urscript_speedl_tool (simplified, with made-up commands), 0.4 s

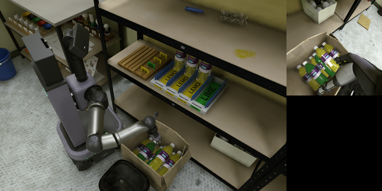R 60 1086 658, -26 85 45, 69 49 -53, 81, tips 13 -9 104, 18 87 105, 3 87 106, -11 88 103. Base. Camera 1521, 0 74 67, 100 0 0

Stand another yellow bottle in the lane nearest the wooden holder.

speedl(in_tool([-0.022, 0.011, 0.019, 0.01, -0.08, 0.00]), a=5)
rq_move(0)
set_thumb([0.000, 0.000, 0.000])
set_index([0.000, 0.000, 0.000])
set_middle([0.000, 0.000, 0.000])
set_ring([0.000, 0.000, 0.000])
set_base([0.000, 0.000, 0.000])
